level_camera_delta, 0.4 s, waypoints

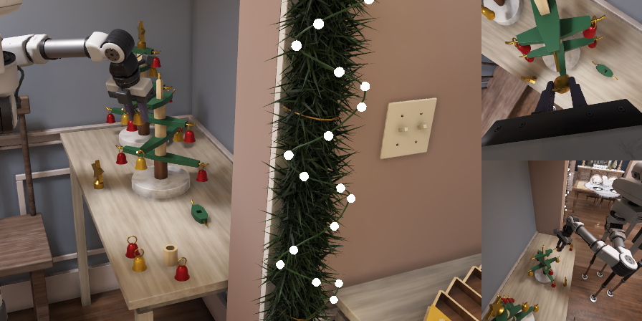R -252 537 1459, 14 92 35, 94 -1 -35, 28. Base. Camera 800, 2 41 91, 100 -4 0

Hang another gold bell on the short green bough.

R505504511500500500473 B500500500
